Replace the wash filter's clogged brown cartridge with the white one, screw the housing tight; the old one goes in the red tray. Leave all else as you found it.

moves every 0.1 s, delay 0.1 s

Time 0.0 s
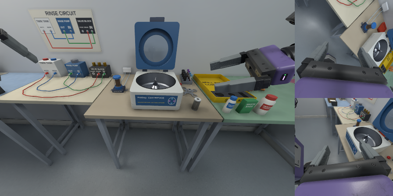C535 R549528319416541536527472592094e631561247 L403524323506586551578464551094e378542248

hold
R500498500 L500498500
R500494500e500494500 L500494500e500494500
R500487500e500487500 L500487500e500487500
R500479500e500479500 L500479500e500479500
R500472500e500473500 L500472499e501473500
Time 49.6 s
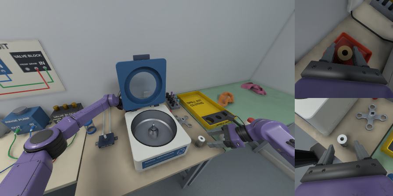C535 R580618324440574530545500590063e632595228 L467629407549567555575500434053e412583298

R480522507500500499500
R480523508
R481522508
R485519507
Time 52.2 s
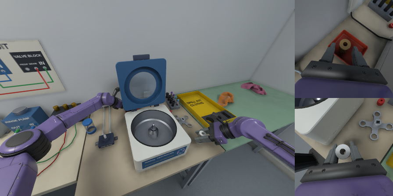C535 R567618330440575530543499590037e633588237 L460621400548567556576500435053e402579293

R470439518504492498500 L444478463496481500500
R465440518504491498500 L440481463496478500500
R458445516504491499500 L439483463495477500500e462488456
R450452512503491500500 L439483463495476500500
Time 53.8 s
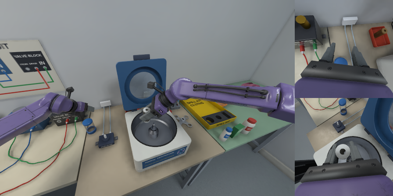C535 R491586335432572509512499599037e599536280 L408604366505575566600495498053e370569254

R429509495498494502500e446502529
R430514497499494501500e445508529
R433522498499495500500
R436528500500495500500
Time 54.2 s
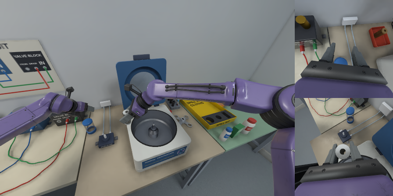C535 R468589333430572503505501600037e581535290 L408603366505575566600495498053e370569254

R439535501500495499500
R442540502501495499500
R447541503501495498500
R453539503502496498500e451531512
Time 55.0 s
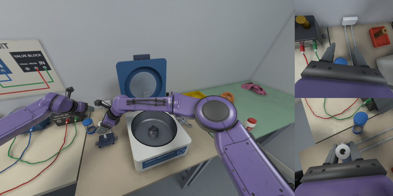C535 R435610334433574496495500600037e547549300 L408604366505575566600495498053e370569254

hold
hold
hold
R501506499
R501512499
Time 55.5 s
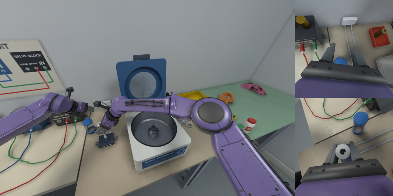C535 R434611334433574496495500600037e544551300 L408604366505575566600495498053e370569254

R501517499
R500518499
R500518500
R500517500
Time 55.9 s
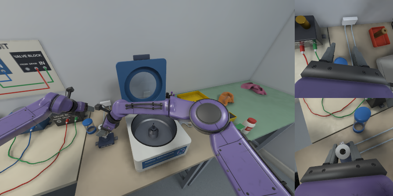C535 R434616334433574496495500600037e544552301 L408604366505575566600495498053e370569254

R501517501
R501515501
R500511501
hold
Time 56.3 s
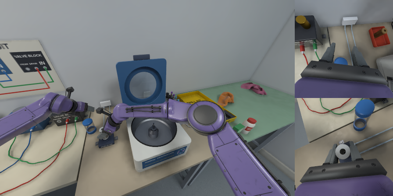C535 R434621334433574496495501600037e544555302 L408604366505575566600495498053e370569254

hold
hold
hold
R501502501501500500523 L500501500498497499500
R502500501 L500501498495494498504
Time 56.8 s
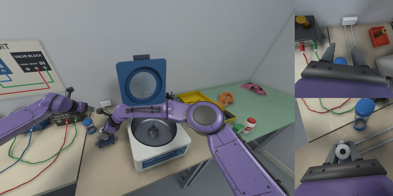C535 R434622334433574496495501600037e543555302 L408603367505575566600495498053e370569254

R508492501 L500502496492490497500
R516481501 L500502493489487496507
R529468501e530480498 L500501491487484496500
R539460501e540475496 L500501490486483495504
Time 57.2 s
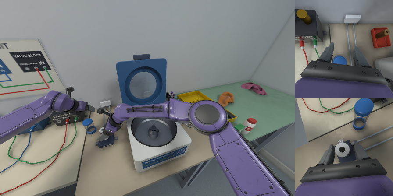C535 R436620334433574497495500600060e546553301 L408604365502580560599493507060e372568256

R549456499500500499500e548471492 L500502490486482495500
R554456497e552471488 L500502491486482495503
R557457494e554473484 L500502490486482495500
R559458494500500499500e555476481 L500502490486482494503
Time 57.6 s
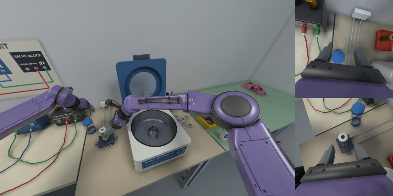C535 R450607334433574497495499600060e560544299 L407605362496588547595490528067e374564261

R560459493500500499500e555479478 L501501490486482494500
R560460494501500498500e553483475 L501501490486483494503
R557462494e549487475 L501501490485483495500
R552464494e543491475 L501501490485483495503
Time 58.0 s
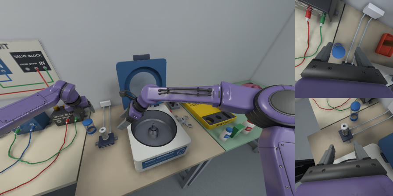C535 R470593332434575498496499600060e578537292 L407605359494595531587490548073e377562265

R542471495500500499500e534494479 L502501490486482495500
R531479496e524497484 L502501490486482495503
R518488498e514499491 L502501491487483495500
R508494499 L501501492488485495500
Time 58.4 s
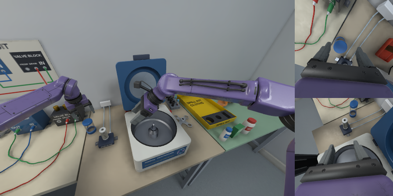C535 R484583331434575499496498600060e590535285 L408606356495599514575494566079e380559270

L501501493491489496500
L501501495493492497500
hold
L500500498498497499500
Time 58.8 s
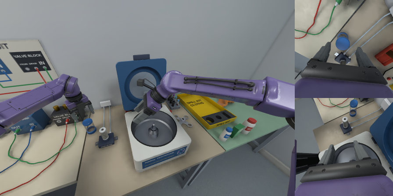C535 R487582331435576499496498600060e592534284 L408606353499600502564499577079e383558273

hold
hold
hold
L500508499
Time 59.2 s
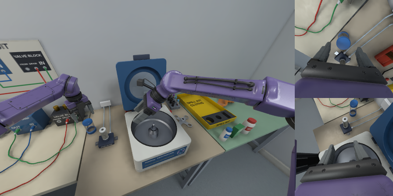C535 R487581331435576499496498600060e592534284 L408606353500600500562500578079e383558273

L500517499
L500526499
L500530499
L500532499
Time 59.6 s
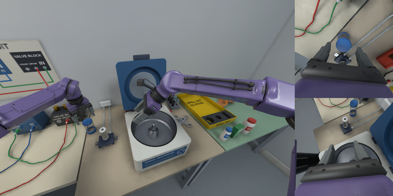C535 R487582331435576499496498600060e592534284 L408612353500600500562500578079e382560273

L500531499
L500527499
L500521499
L500514500
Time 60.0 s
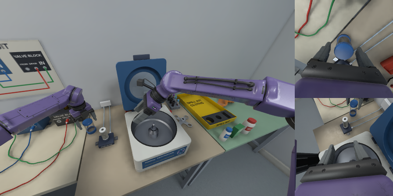C535 R487582331435576499496498600060e592534284 L408621352500600500562500578079e381564273

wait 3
L500500500500500500460
L500500500500500500460
L500500500500500500460
hold
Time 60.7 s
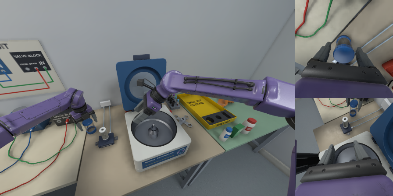C535 R487582331435576499496498600060e592534284 L408624353500600500562500578079e381565273

hold
L500500499500500500460
L500500499500500500490
L500500499500500500490
L500500500500500500490
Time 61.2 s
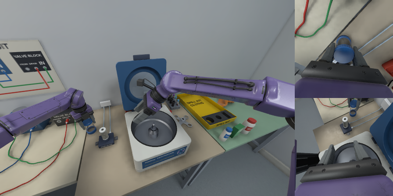C535 R487582331435576499496498600060e592534284 L408624352500600500562500578054e381565273

hold
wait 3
L500490500
L500479500
L502465499500498500500
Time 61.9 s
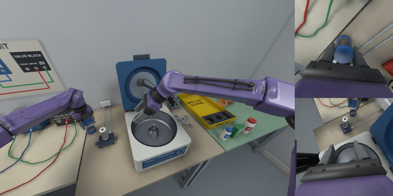C535 R487582330435576499496498600060e592534284 L408623352500600500562500578054e381565273

L505459498500495500500
L509462495500489500500
L513469493499484500500
L516475491499480501500
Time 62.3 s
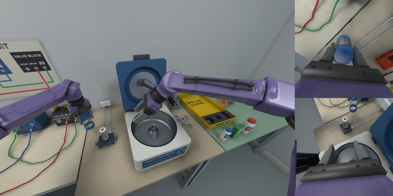C535 R487582331435576499496498600060e592534284 L410611352500600500556500583054e382560272

L518478491500478501500
L518479490500477500500
L518480490500477500500
L518480490500477500500
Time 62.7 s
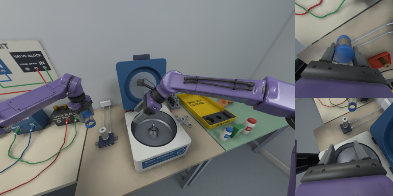C535 R487582330435576499496498600060e592534284 L415603348499600500534500594054e383557272

L518480490500477500500
L518480491500477500500e502497501
L518480490500477500500
L519482489500477500500
